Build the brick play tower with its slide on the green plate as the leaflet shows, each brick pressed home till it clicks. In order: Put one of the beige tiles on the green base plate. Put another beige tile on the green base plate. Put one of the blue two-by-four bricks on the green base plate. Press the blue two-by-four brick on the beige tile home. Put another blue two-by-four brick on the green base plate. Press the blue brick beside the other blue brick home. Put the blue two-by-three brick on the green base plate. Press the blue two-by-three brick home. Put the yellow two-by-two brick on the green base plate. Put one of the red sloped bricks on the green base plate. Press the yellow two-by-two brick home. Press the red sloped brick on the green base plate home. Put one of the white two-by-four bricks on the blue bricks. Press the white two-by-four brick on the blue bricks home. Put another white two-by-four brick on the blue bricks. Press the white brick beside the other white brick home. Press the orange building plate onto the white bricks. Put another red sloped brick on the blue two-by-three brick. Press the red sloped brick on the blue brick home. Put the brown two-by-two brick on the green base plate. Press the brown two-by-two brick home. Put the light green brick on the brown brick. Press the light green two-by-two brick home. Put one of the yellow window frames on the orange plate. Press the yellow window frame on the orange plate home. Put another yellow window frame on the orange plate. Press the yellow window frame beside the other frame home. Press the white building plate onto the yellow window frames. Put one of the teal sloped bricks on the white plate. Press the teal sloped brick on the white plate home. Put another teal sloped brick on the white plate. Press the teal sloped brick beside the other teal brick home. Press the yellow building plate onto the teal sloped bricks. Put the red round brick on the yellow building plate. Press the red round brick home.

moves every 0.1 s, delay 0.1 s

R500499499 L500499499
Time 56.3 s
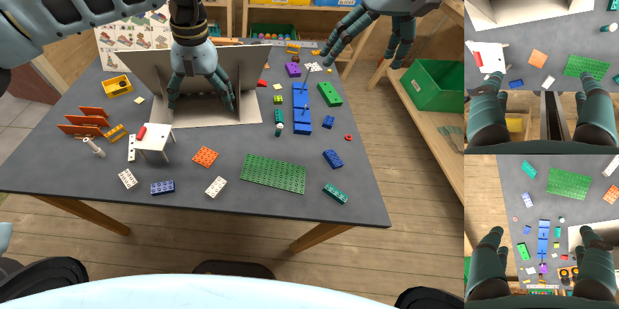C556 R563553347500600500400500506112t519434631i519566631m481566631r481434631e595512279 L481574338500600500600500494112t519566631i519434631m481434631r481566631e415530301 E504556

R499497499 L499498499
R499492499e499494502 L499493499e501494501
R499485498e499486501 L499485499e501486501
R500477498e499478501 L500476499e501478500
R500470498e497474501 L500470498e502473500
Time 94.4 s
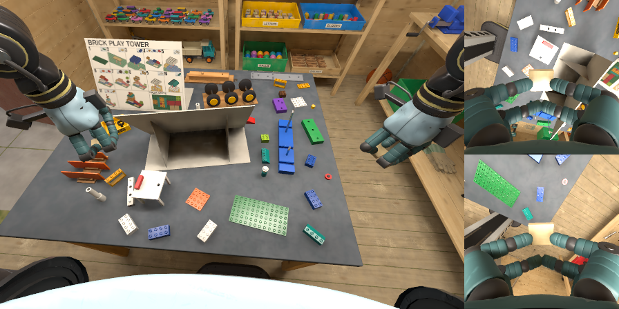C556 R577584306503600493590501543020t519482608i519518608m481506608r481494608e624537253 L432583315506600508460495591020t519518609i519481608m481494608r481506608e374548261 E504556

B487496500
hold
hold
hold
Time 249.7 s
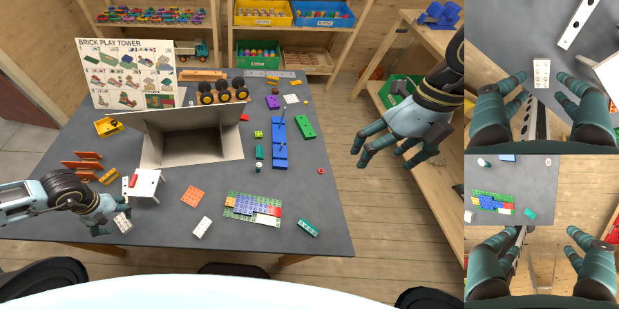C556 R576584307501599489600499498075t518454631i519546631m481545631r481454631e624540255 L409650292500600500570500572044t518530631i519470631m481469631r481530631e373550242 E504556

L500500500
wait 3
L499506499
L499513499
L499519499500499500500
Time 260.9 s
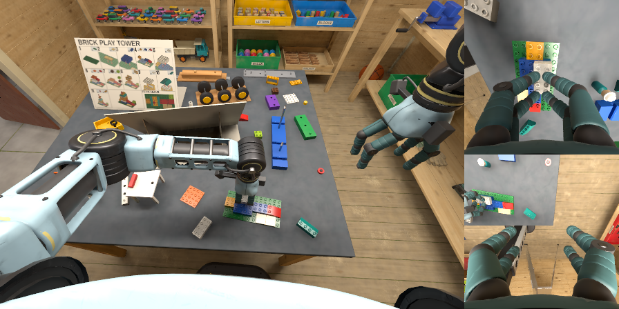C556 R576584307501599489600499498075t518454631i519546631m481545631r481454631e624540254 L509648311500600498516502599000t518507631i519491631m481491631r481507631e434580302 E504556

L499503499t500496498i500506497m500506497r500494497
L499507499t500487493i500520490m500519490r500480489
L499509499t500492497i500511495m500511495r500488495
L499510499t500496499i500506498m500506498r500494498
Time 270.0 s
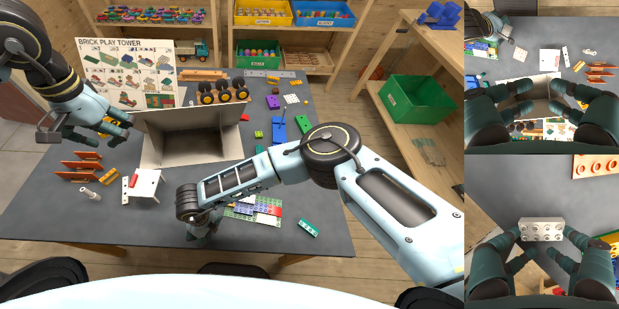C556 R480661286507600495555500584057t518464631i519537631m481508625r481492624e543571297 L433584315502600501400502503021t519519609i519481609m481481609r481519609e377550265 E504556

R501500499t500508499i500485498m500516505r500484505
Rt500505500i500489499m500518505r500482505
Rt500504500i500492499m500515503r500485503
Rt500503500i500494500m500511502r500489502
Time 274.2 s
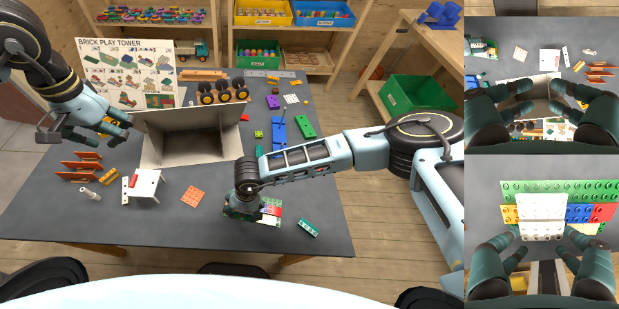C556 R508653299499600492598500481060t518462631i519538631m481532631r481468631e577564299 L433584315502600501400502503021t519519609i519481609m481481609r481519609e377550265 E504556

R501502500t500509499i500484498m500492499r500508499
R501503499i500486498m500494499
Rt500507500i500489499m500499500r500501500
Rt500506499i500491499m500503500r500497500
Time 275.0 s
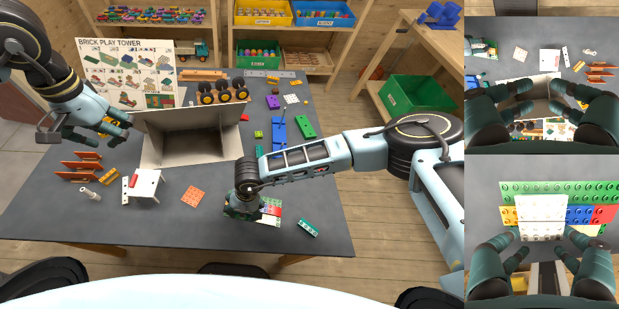C556 R508654299499600492598500481059t518462631i519538631m481531631r481470631e577565299 L433584315502600501400502503021t519519609i519481609m481481609r481519609e377550265 E504556

Rt500503500i500496500
Rt500501500i500499500m500499500r500501500
Rt500499500i500501500m500499500r500501500
Rt500497500i500503500m500502500r500498500
Rt500495500i500505500m500505500r500495500
Rt500492500i500508500m500512500r500487500
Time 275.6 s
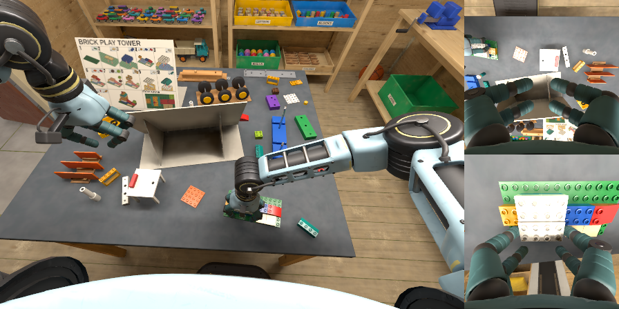C556 R508654299499600492598500481064t518460631i519540631m481532631r481468631e577565299 L433584315502600501400502503021t519519609i519481609m481481609r481519609e377550265 E504556

Rt500496500i500504500m500511500
Rt500499500i500501500
R501499499
R501494499
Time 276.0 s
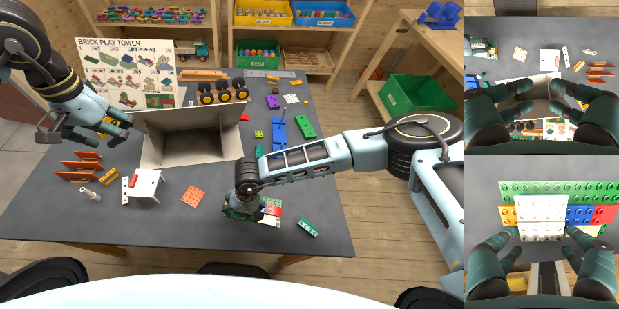C556 R508654299499600492598500481073t518455631i519545631m481543631r481457631e577565299 L433584315502600501400502503021t519519609i519481609m481481609r481519609e377550265 E504556

R501489499
R501485499
R501485499
R501487499
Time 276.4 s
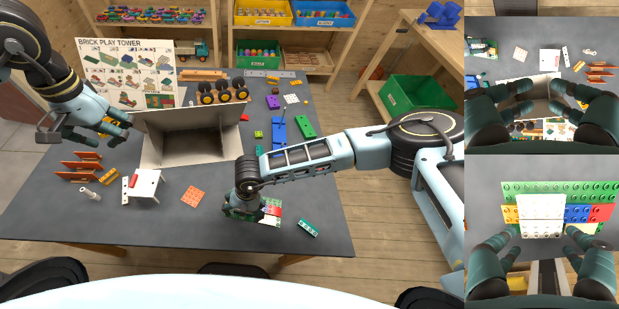C556 R508651299499600492598500481072t518456631i519544631m481544631r481456631e578563299 L433584315502600501400502503021t519519609i519481609m481481609r481519609e377550265 E504556

R501491499t500506500i500495500m500494500r500506500
Rt500512500i500489500m500488500r500512500
Rt500512500i500489500m500488500r500512500
Rt500512500i500489500m500488500r500512500
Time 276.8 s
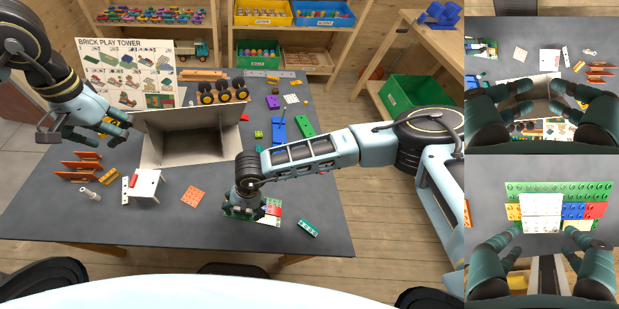C556 R508648299499600492598500481059t518463631i519538631m481537631r481463631e578562299 L433584315502600501400502503021t519519609i519481609m481481609r481519609e377550265 E504556

Rt500511500i500488500m500488500r500512500
Rt500505500i500489500m500495500r500505500
Rt500505500i500494500m500495500r500505500
R501499499i500496499m500496499r500504499
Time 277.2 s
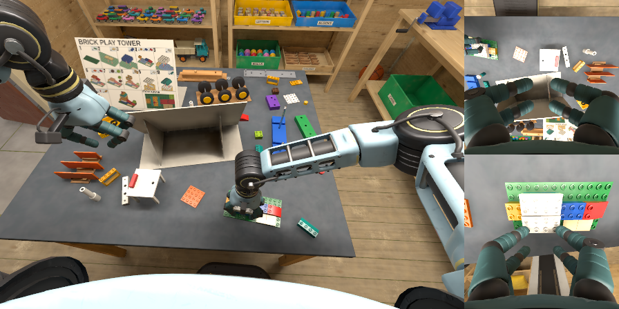C556 R508648299499600492598500481035t518474631i519526632m481526631r481474631e578562299 L433584315502600501400502503021t519519609i519481609m481481609r481519609e377550265 E504556

Rt500509497i500488496m500486496r500514496
Rt500503499i500493498m500495499r500505499
Rt500508498i500486496m500488497r500512497
Rt500502502i500499502m500499502r500501502
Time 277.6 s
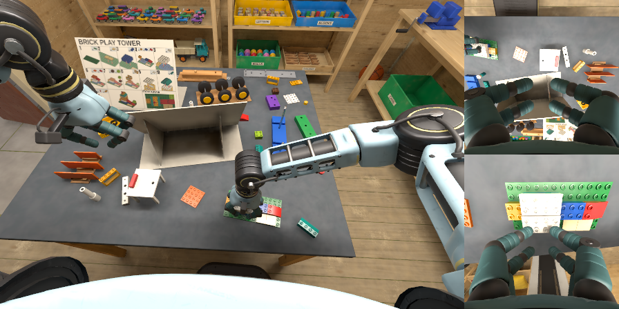C556 R508648299499600492598500481021t518480630i519518629m481518629r481482629e578561299 L433584315502600501400502503021t519519609i519481609m481481609r481519609e377550265 E504556

Ri500500502
Rt500502501i500500502m500500502r500500502
Rt500504500i500497501m500497501r500503501
Rt500505500m500496500r500504500
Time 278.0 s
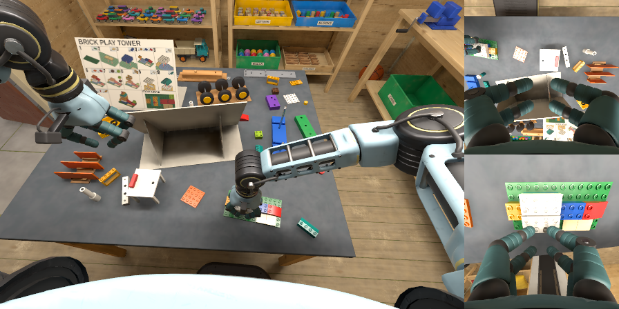C556 R508648299499600492598500481015t518484631i519515631m481516631r481484631e578561299 L433584315502600501400502503021t519519609i519481609m481481609r481519609e377550265 E504556

Rt500505500i500496500m500496500r500505500
Rt500505500i500495500m500495500r500505500
Rt500505500i500495500r500504500
Rt500505500i500496500m500496500r500505500
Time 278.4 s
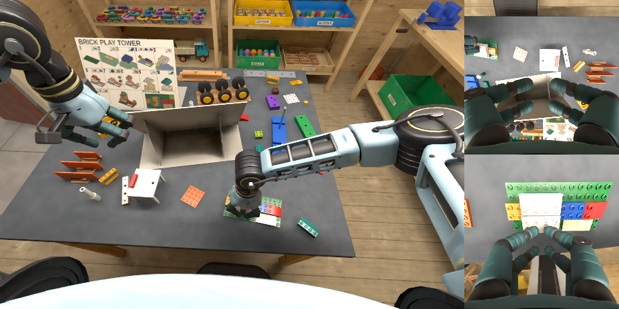C556 R508648299499600492598500481004t518490631i519510631m481511631r481490631e578561299 L433584315502600501400502503021t519519609i519481609m481481609r481519609e377550265 E504556

Rt500505500i500495500m500495500r500505500
Ri500496500r500505500
R500500499t500506497i500491496m500492496r500508496
R501504499t500510495i500485493m500486493r500514493
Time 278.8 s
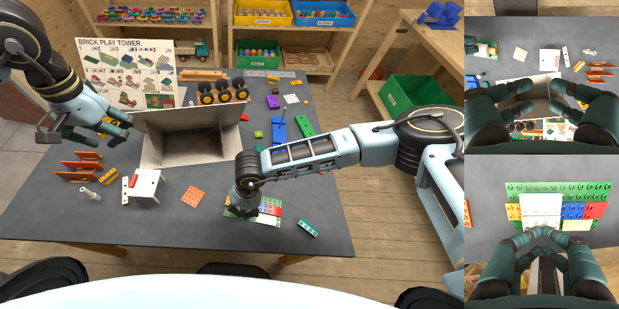C556 R508648299499600492598500481000t518494632i519507632m481507631r481494631e578561299 L433584315502600501400502503021t519519609i519481609m481481609r481519609e377550265 E504556

R501507499t500504499i500494498m500495498r500505498
R501509499t500504499i500494498
R501509499t500503499i500495498
R501511499t500508496i500488494m500489495r500511495
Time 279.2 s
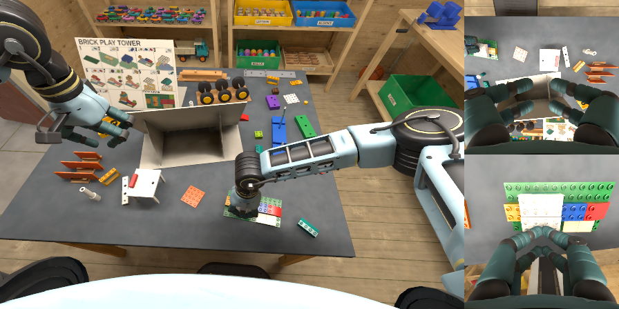C556 R508650299499600492598500481000t518495631i519507631m481507631r481494631e578563299 L433584315502600501400502503021t519519609i519481609m481481609r481519609e377550265 E504556

R502513500t500518490i500473484m500474484r500526484
R502515501t500526482i500462471m500463471r500536471
R501514501r500536470
R500515501m500464471
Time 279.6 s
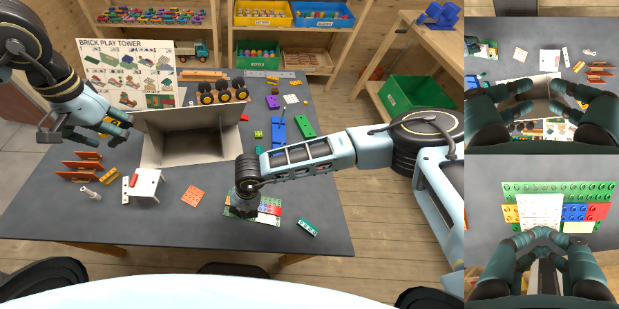C556 R508651300499600493598500481000t518496630i519505629m481505630r481496630e577563300 L433584315502600501400502504021t519519609i519481609m481481609r481519609e377550266 E504556

R500516501
Ri500465474
R499514501
R499509501i500466475
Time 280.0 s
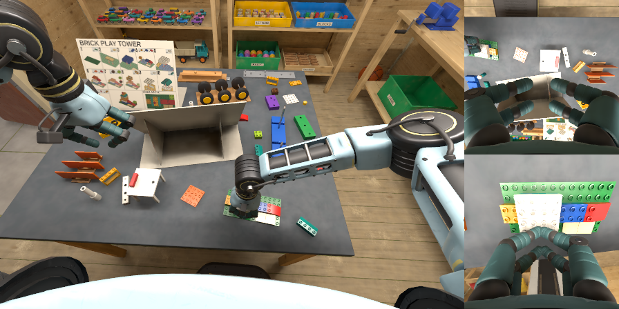C556 R508652301499600494598500481000t518495630i519504627m481505630r481496630e577564301 L432584315502600501400502504021t519519609i519481609m481481609r481519609e377550267 E504556

R498503501
R498497501
R498491500t500525484i500466476m500465472r500535472
R500484499t500514491i500477486m500476483r500523483
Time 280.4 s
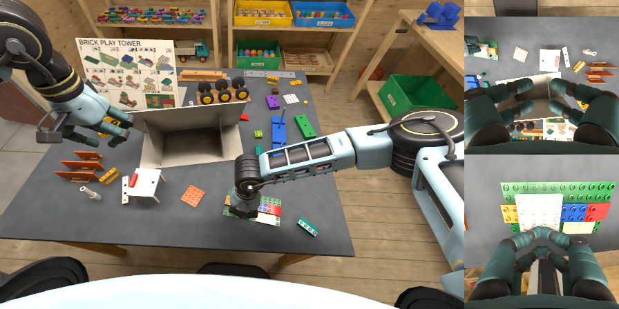C556 R508651300499600493598499481000t518496630i519505629m481505630r481496630e577563299 L433584315502600501400502503021t519519609i519481609m481481609r481519609e377550265 E504556

R501478498t500491499i500503498m500503497r500496497
R501478497t500478502i500523502m500523501r500476501
R501482498t500479501i500526502m500526501r500474501
R501489499t500481501
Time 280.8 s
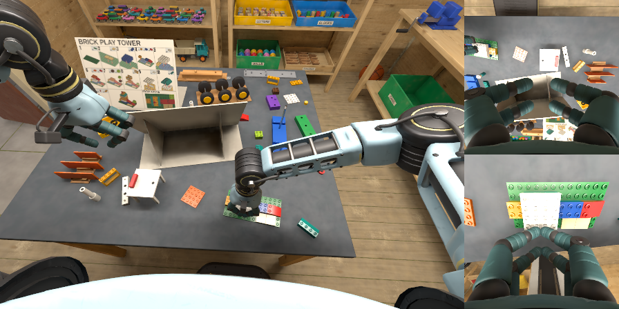C556 R508644299498600493598500481015t518483631i519514630m481515630r481485630e579560299 L433583315502600501400502503021t519519609i519481609m481481609r481519609e377550265 E504556

hold
Rm500504500r500496500
hold
hold
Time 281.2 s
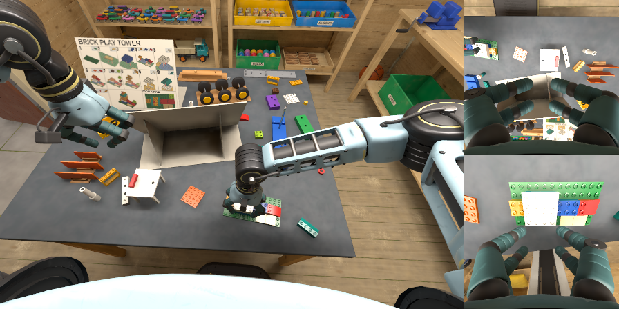C556 R508642299499600492598500481045t518469631i519531631m481531631r481469631e580559299 L433584315502600501400502503021t519519609i519481609m481481609r481519609e377550265 E504556

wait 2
R512491500500503500500t500488500i500513500m500512500r500487500 L507511499
R524480501500507500500t500485500i500515500m500515500r500485500 L513524499500501500500
R538468502500516500500 L521538499500505500500
R547461503500526500500 L526546499500508500500
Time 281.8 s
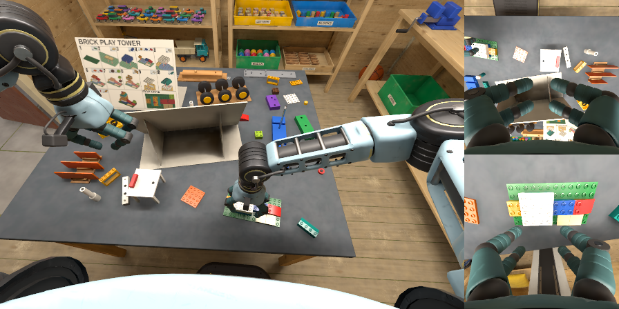C556 R513639300498600492597500477068t518457631i519541631m481541631r481459631e587555297 L435588315502600501400502504021t519519609i519481609m481481609r481519609e378552266 E504556

R555455503500535500500 L529553499500511501500
R559451504500540500500e559473457 L531558499500512501500
R562448504499542499500i500501500r500499500e556473450 L532561499501512501500
R562447504499542499500 L532562499501512500500
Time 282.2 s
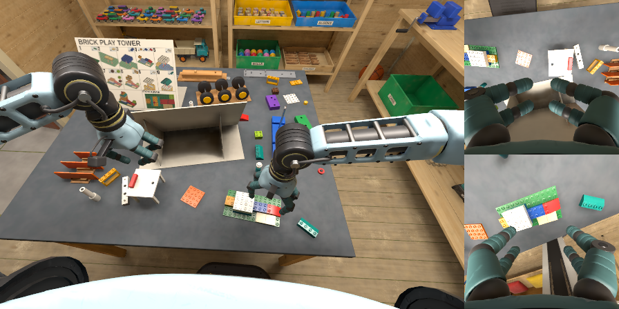C556 R530624302495600495581501441075t518454631i519545631m481545631r481455631e607547283 L444607315501600500401501516021t519519609i519481609m481481609r481519609e381559273 E504556

R562447503499543499500 L532563499501513500500e519524523
R562447503499543500500 L532563499501513500500
R562447503499543500500 L532563499501513500500
R562448504499542499500 L531562499501512500500
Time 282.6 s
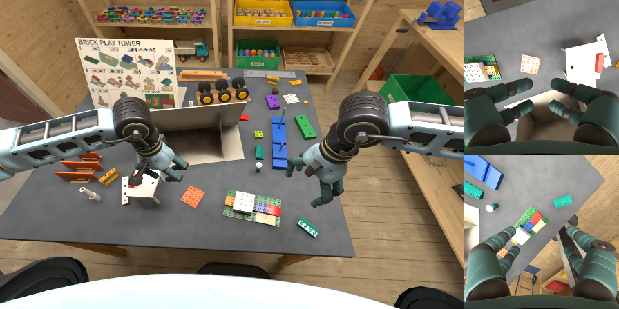C556 R551606304492600497542501409075t518454631i519546631m481546631r481454631e621543263 L455628316501600500405501531021t519519609i519481609m481481609r481519609e388567281 E504556

R557452503499539499500 L525559499501512501500
R551456503499535499500 L518554499501510500500
R542463502499526499500 L510546500501508500500
R533471501499517499500 L504537500
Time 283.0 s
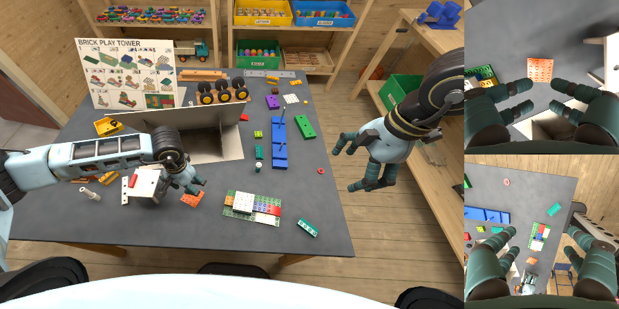C556 R569590306491600501500501400075t518454631i519546631m481546631r481454631e626544248 L463648316500600499410500543021t519519609i519481609m481481609r481519609e395576285 E504556

R521482500 L500523500
R510490500 L499511499
hold
hold
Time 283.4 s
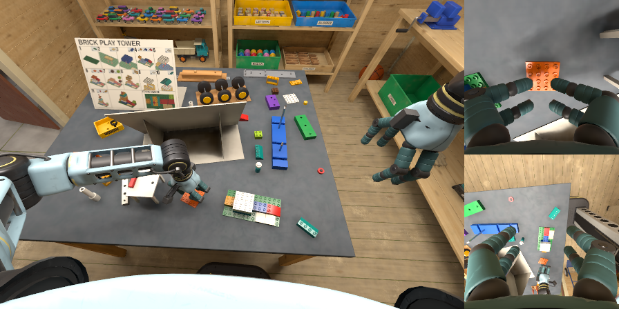C556 R576584306492600501489500401075t518454631i519546631m481546631r481454631e626544246 L463656316500600500411500545021t519519609i519481609m481481609r481519609e397579285 E504556

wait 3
L499500500
L498500500
hold
hold
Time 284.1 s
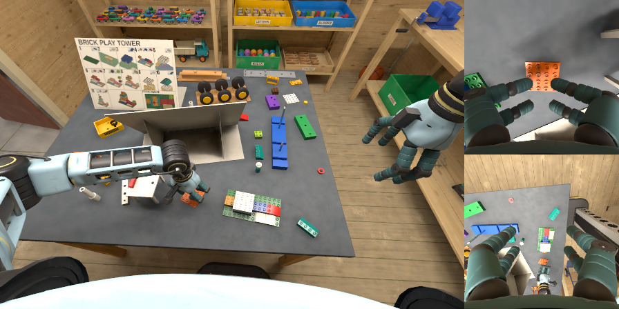C556 R577584306492600501489500401075t518454631i519546631m481546631r481454631e626544246 L463656316500600500411500545021t519519609i519481609m481481609r481519609e396579285 E504556

hold
R499500499 L499507499
L499514498
L499520498
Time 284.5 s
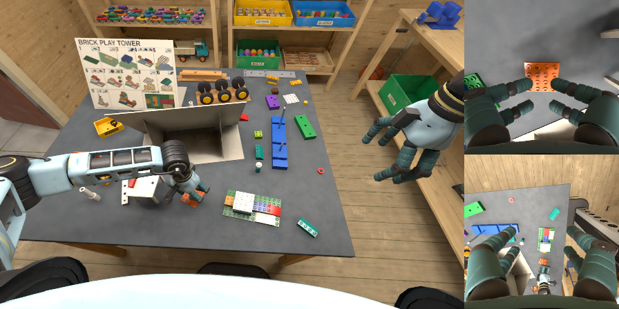C556 R576584306492600501489500401075t518454631i519546631m481546631r481454631e626544246 L463658316500600500411500545021t519519609i519481609m481481609r481519609e397579285 E504556

L499521498
L500518499
L499515499
L500511499
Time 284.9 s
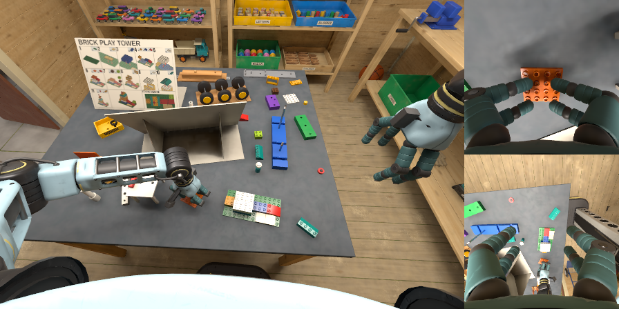C556 R576584306492600501489500401075t518454631i519546631m481546631r481454631e626544246 L463664316500600500411500545021t519519609i519481609m481481609r481519609e398582284 E504556

L500508499
L500505499
L499503499
L499502499
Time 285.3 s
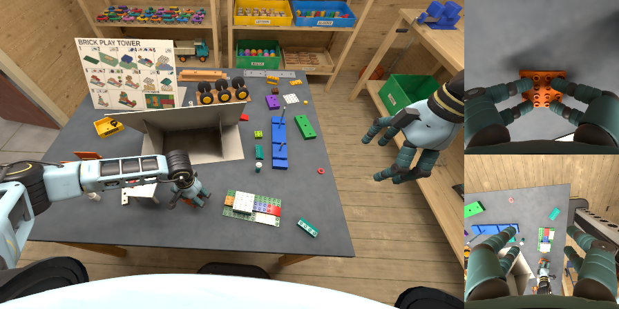C556 R576584306492600501489500401075t518454631i519546631m481546631r481454631e626544246 L463666316500600500411500545021t519519609i519482609m481481609r481519609e399583284 E504556

Lt500495500i500505500m500505500r500495500
hold
Lt500495500r500495500
R499499499 Lt500501500i500500501m500505500r500495500
Lm500500501r500497500
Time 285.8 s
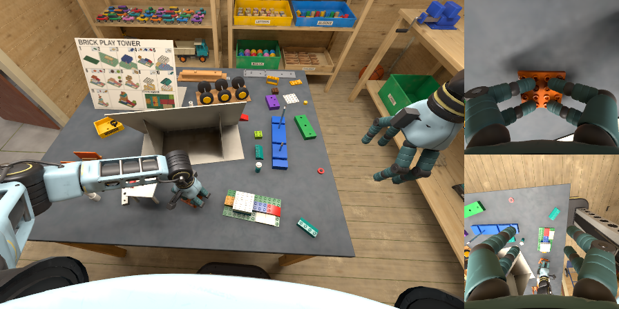C556 R576584306492600501489500401075t518454631i519546631m481546631r481454631e626544246 L463667316500600500411500545014t519515609i519484609m481485609r481514609e399583284 E504556

Lt500498498i500503498m500503498r500497498
Lt500495498i500506497m500505496r500495496
Lt500494497i500508495m500507494r500493494
Lm500507495
